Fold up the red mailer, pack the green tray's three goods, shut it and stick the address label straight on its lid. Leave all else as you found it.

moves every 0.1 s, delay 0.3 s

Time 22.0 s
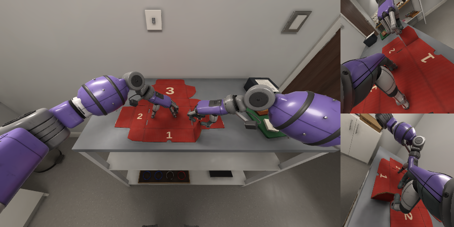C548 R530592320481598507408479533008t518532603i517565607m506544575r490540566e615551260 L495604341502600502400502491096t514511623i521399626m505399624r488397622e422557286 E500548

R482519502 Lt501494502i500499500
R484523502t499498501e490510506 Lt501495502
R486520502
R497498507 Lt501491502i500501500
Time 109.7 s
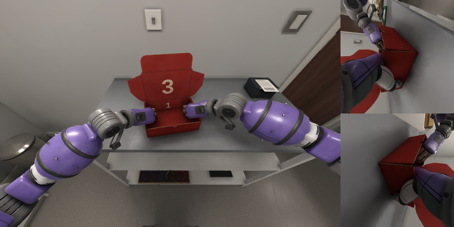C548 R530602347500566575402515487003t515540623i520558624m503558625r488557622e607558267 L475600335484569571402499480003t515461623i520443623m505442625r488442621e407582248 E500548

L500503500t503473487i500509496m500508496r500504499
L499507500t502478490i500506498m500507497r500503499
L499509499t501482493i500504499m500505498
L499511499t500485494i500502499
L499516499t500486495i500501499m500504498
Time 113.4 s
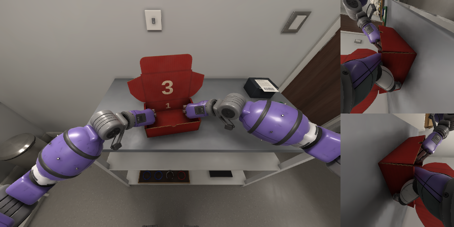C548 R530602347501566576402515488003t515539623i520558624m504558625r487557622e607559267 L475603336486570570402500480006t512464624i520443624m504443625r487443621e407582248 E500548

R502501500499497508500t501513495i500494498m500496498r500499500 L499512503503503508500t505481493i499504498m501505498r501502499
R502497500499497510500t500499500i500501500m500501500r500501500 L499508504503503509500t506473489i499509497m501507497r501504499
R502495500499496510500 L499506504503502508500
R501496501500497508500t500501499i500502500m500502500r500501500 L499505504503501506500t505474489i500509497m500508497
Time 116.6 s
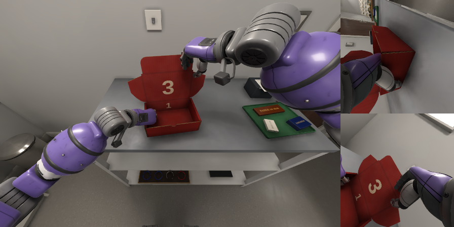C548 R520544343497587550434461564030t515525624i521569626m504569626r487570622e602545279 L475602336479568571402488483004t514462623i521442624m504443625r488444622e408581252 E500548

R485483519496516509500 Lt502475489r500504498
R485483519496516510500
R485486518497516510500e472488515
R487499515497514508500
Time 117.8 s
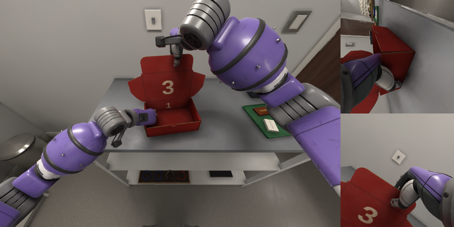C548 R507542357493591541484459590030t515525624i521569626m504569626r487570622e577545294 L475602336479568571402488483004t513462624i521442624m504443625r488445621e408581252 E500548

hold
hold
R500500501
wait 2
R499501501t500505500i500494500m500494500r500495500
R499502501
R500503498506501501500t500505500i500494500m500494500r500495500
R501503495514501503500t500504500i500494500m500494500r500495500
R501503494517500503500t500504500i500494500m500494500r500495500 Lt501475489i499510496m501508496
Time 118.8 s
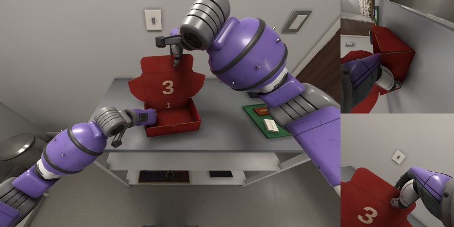C548 R507542357493591541484459590022t515528624i521565626m504565626r487566622e577545294 L475602336479568571402488483004t513462624i521442624m504443625r488445621e408581252 E500548

R501502494518499503500t500504500i500494500m500494500r500495500
R501503494518500503500t500504500i500494499m500494499r500495500e513518487
R501504493518500503500t500504500i500495500m500494500r500495500e512518486
R500505493518500503500t500499500i500499500m500494500r500494500e510520485
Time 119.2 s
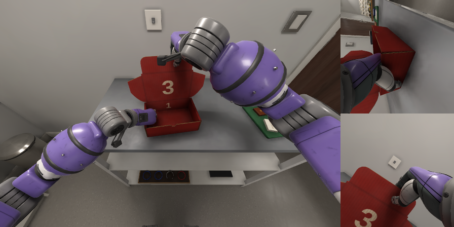C548 R507542356489579561486438578010t515533624i521558626m504558626r487560622e582552289 L475602336479568571402488483004t513462624i521443624m505443625r488445621e408581252 E500548

R501506493517500503500t500506498i500494498m500499499r500493500
R501507493518500503500t502520493i499485494m500497497r501494499
R501509494518500503500t504531487i498479491m500494496r501494498
R501511493518500503500t504533485i498479491m501493496r501493497
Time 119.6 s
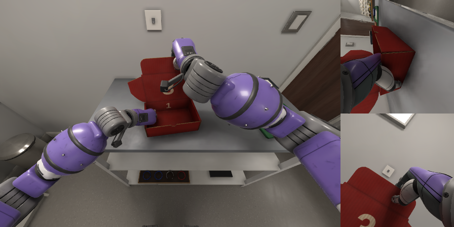C548 R508543353487562577489422561008t515532625i521559627m504552626r487555622e586558285 L475603336479568571402488483004t513462624i521442624m505443625r488445621e408581252 E500548

R502512493518500503500t504532485m501492496e504522481
R502515492517500503500r501493497e503520481
R502518491516500503500i498485493e501520481
R501522493512500502500r502493497e500517484
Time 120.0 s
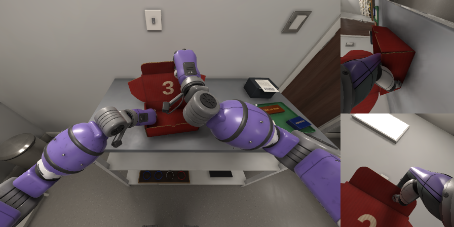C548 R508545349484537592494407536000t515537623i521552624m505552624r487553622e588570276 L475603336479568571402488483004t513462624i521443624m505443625r488445621e408581252 E500548

R501525496507501501500t503521491i500489495m500494497r501494497e499513488
R501523498t502505498i504494498m500497498r500497499
R501520500498500500500t501497501i504499500m500499500r499500500
R500517501496500500500t500497501i501501500m501500500r500501500
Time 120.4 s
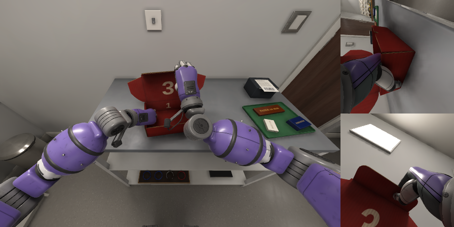C548 R509550346482519596496402519000t515541622i517553624m504553625r487554623e589575270 L475602336479568571402488483004t513462624i521443624m505443625r488445621e408581252 E500548

R500515502495500500500t500497500m500501500r500502500
R500515503495501500500t500497500i501501499m500501499r500502500
R499515504t500494500i500504499m500505499r500508500
R499516506497500500500t500491500i500508499m500507498r500512498
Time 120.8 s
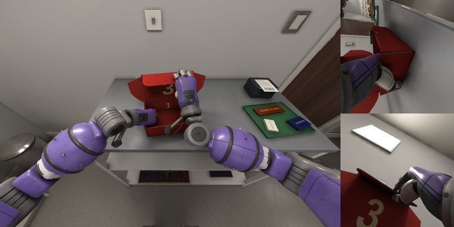C548 R509556344483520596496402520004t515537623i522556625m505556626r486555623e589578267 L475603336479568571402488482004t513462624i521443624m505443625r488445621e408581252 E500548

R499516507t500491500i499508499m500506498r500511498
R499515508t500497501i499505499m499502498r501505499
R499515509i498501500r501500500
R499512507i498498500m500494499
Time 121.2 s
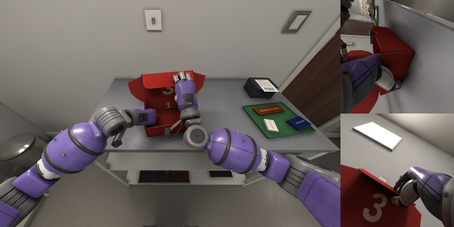C548 R509561345483523596496403523026t515528623i522567625m504570626r486566621e589579266 L475603336479568571402488482004t513462624i521443624m505443625r488445621e408581252 E500548

R500507505i499496500m500492498r501497500
Rm500491498
Ri500496500m500490498r500499500
Ri500496500m501490498
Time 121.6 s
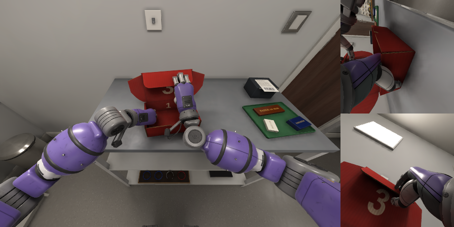C548 R508564347482523596496403523028t515528624i520569625m504572626r487567621e588580266 L475603336479568571402488482004t513462624i521443624m505443625r488445621e408581252 E500548

R501501500t500493500i500505500m501499499r500508500
R502494495t500491500i500509500m501503499r500509500e504497501
R502487492497501500500i501508500m500505499e506494502
R502482495494501499500m500503500
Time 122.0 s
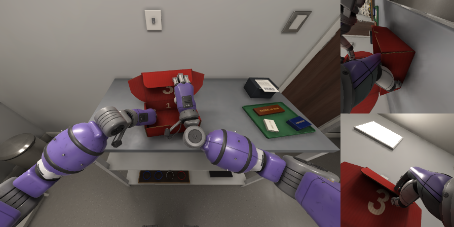C548 R508564347482524596496403523025t515527624i520567625m504567625r488567621e588580266 L475603336479568571402488483004t513462624i521443624m505443625r488445621e408581252 E500548

R502479499491501498500t500497500i501502500m500503500r500503500
R503479502487500498500i500502500m500504500r500503500
R505480504485500498500t500498500i500502500m500504500
R508482505484500497500m500502501
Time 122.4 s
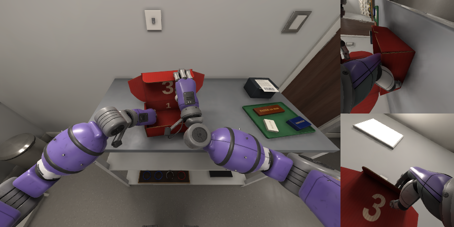C548 R509557344484531594495405531040t515519624i521575625m504574624r488575621e590577268 L475603336479568571402488483004t513462624i521443624m505443625r488445621e408581252 E500548

R518486507483500497500e516472512 L498502500502500498500t500486495i500506498m500504498r500502499
R535492510484500497500e531466500 L498497500503500491500t500499500i500501500m500501500r500501500
R549495512485500497500e542463488 L498493500504500489500t500501500i500499500m500499500r500499500
R555497511484499497500 L499495500503500493500t500501500i500498500m500498500r500499500
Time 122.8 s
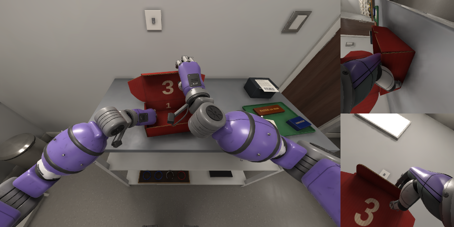C548 R514550345485553584491415552045t515517624i521577625m504577625r488577621e594568273 L475602336480568571402489482004t513462624i521442624m505443625r488445621e408581251 E500548

R551502508483499497500 L501491498500500498500t500498499i500499500m500500499r500500499
R544508505482499497500 L501477494495499499500t500499499i500499500m500499500r500500499
R539514501481498497500 L500466491492498498500t501505499i500493500m500494500r500495499
R534517498481497496500 L499463489491497497500t502513499i500486501m500488500r500488500
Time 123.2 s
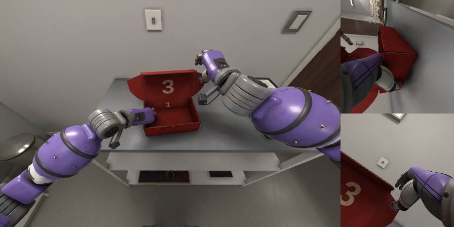C548 R535550349488571569487430570045t515517624i521577625m504577625r488577621e610552266 L475599336487568572402500482009t513466624i521441624m505442625r487442622e405581248 E500548

R532518498481497496500 L494465487489495496500t502507500i500492501m500494500r501491500
R531519498481497496500 L485473485488493493500t501508500i500491501m499493500r500490500e491489503
R531520498481497496500 L478479483487492491500t501506501i500492501m499493501r500492500
R530519498481498496500 L475483482487492490500i500494501r500494500
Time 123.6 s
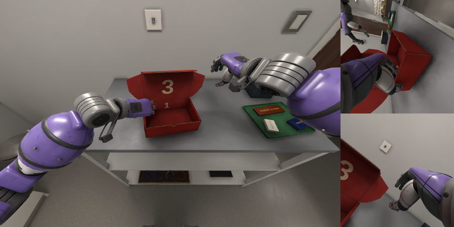C548 R551557349491588547480452586045t515517624i521577625m504577625r488577621e618543259 L474585331487577562403502477028t514475624i521431625m505433625r488432621e404575255 E500548

R525516498484498497500 L474483482488491490500i500499500m500496500
R512508499 L474485483488491490500
L474485483487491490500
R500500500499500500500 L473485483487491490500
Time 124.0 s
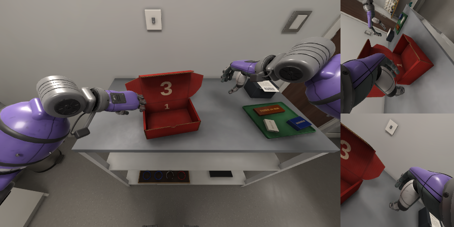C548 R564565347494597522475477594045t515517624i521577625m504577625r488577621e620538257 L464577322492589545407510465040t515481624i521424626m504426626r488425621e396569250 E500548

L473485483488491490500
L474485483488491490500e487487479
L474485482487491491500
L474485482487491491500
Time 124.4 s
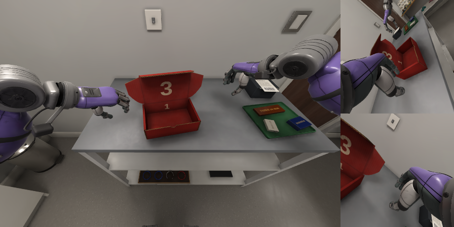C548 R565566347494598520474480594045t515517624i521577625m504577625r488577621e620538257 L454571315500595530414515452040t515481625i521425625m504426625r488425621e390564244 E500548

L479488486490493492500
L489494493
L497499499498499499500
hold
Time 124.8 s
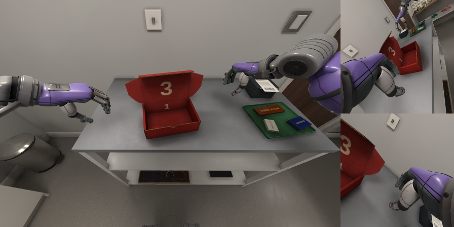C548 R565566347494598520474479594045t515517624i521577625m504577625r488577621e620538257 L443564306513598512424518437040t515481625i521425625m504426625r488425621e385558233 E500548

L500501500
B500498502
B498493507
B496486515
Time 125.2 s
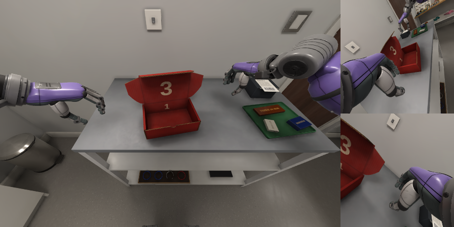C548 R565566347494598520475480595045t515517624i521577625m504577625r488577621e620538257 L442564306514598511425517436040t515481625i521425625m504426625r488425621e384558232 E500548

B493479523
B492472530
R501500499 B491468533
B491467535
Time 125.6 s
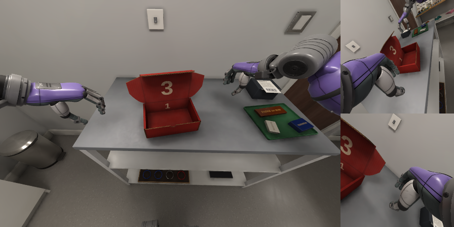C548 R565566347495598520475480595045t515517624i521577625m504577625r488577621e621538257 L442564306514598511425517436040t515481625i521425625m504426625r488425621e385558232 E500548

B492469533
B493472530
B493477525
B495484518
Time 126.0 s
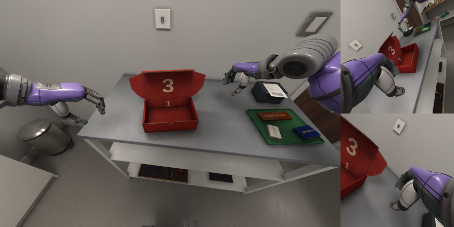C548 R564566347494598520475479595045t515517624i521577625m504577625r488577621e620538257 L442564306514598511425517436040t515481625i521425625m504426625r488425621e384558233 E500548

B498492509
hold
hold
hold
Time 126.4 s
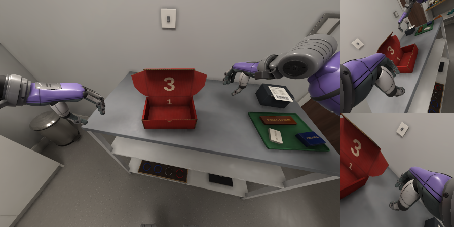C548 R564566347494598520475479594045t515517624i521577625m504577625r488577621e620538257 L442564306513598511425517436040t515481625i521425625m504426625r488425621e384559233 E500548

hold
hold
hold
hold
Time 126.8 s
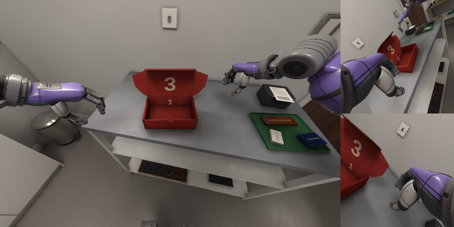C548 R564566347494598520475479595045t515517624i521577625m504577625r488577621e620538257 L442564306514598511425517436040t515481625i521425625m504426625r488425621e385558232 E500548

E490500
E464500
E431500
E404500
E394500
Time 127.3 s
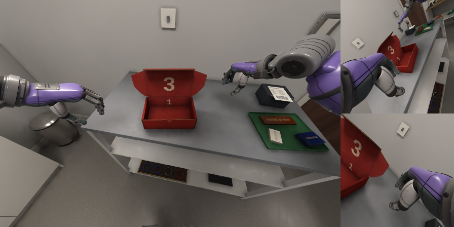C548 R559566349494598519470479593045t515517624i521577625m504577625r488577621e619538262 L439564303513598511428517433040t515481625i521425625m504426625r488425621e384558227 E498548

E406500
E436500
hold
hold
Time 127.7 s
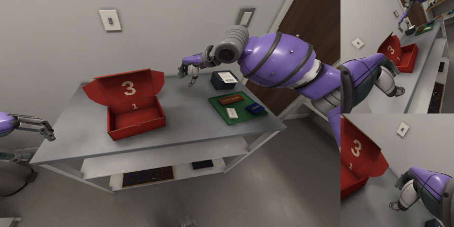C548 R506566362486598515436480574045t515517624i521577625m504577625r488577621e596538306 L414564271507599516461517410040t515481625i521425625m504426625r488425621e395558180 E474548

hold
hold
hold
hold
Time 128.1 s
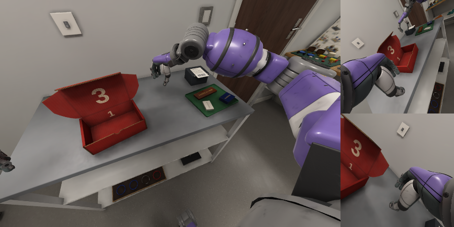C548 R491566361485598514427479566045t515517624i521577625m504577625r488577621e586538316 L410564260506599516471517406040t515481625i521425625m504426625r488425621e401558167 E467548

R518503507499502499500t500498500i500501500m500501500r500501500
R537507515498504498500t500493500i500507500m500507500r500507500
R547508519497505498500t500491500i500508500m500508500r500508500
R546508519497505498500t500493500i500507500r500507500
R545508518497505498500
R545508518498505497500
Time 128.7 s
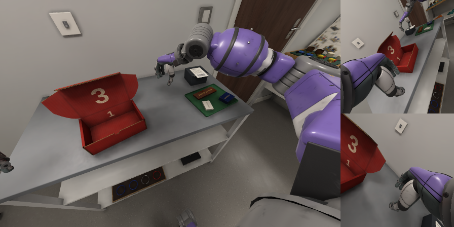C548 R501568365487598512430482569052t515513624i521580625m504581625r488581622e593536312 L410564260506598516471517406040t515481625i521425625m504426625r488425621e401558167 E467548

R545508518498505497500
R545508518497505498500
R545508519497505498500
R544508518498505497500
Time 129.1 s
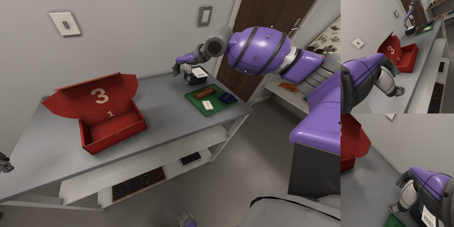C548 R520571373491599509434487574062t515508624i521585625m504585625r488586622e601532306 L410564260506598516471517406040t515481625i521425625m504426625r488425621e401558167 E467548

R544508518498505497500
R545508518497505498500
R545508518497505498500
R541507517498505497500
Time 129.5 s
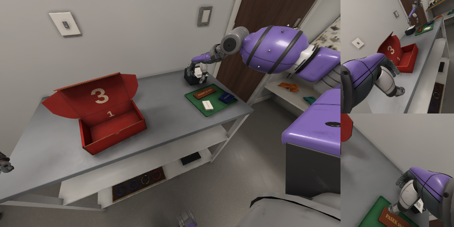C548 R539574380495600506439492579062t515508624i521585625m504585625r488586622e605530302 L410564260506598516471517406040t515481625i521425625m504426625r488425621e401558167 E467548

R526504511
R508502503
hold
hold
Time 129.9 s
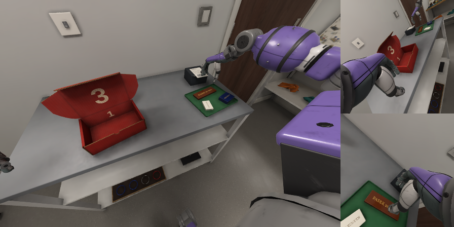C548 R557578388498600503445497583062t515508624i521585625m504585625r488586622e606529301 L410564260506598516471517406040t515481625i521425625m504426625r488425621e401558167 E467548

R500500500
hold
hold
hold
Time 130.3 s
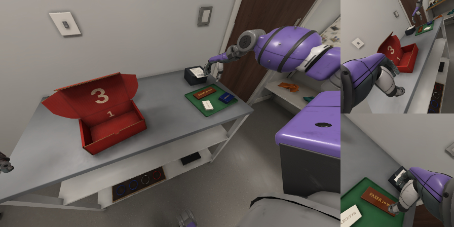C548 R558578388499600503445497583062t515508624i521585625m504585625r488586622e606529301 L410564260506599516471517406040t515481625i521425625m504426625r488425621e401558167 E467548

hold
R497518497
R493535495
R492540495
R493535497
R497530498500501500500
R499525499
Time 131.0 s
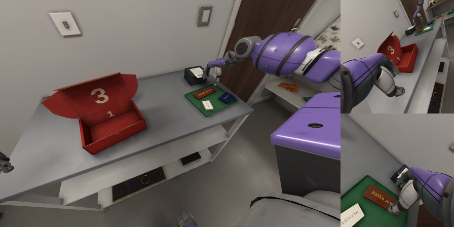C548 R556587387499600503445497583062t515508624i521585625m504585625r488586622e606531301 L410564260506599516471517406040t515481625i521425625m504426625r488425621e401558167 E467548

R500521500
R500516500
R500509500
R500503500
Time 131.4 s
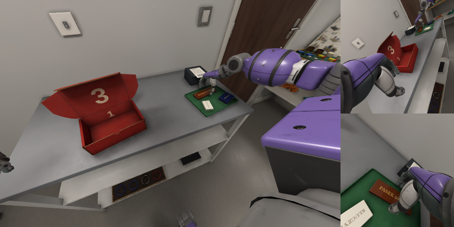C548 R555599386498600502446497584062t515508624i521585625m504585625r488586622e604534302 L410564260506598516471517406040t515481625i521425625m504426625r488425621e401558167 E467548

hold
Rt500504500i500497500m500497500r500497500
Rt500507500i500495500m500495500r500495500
Ri500495500m500495500r500495500
Rt500505500i500495500m500495500r500495500
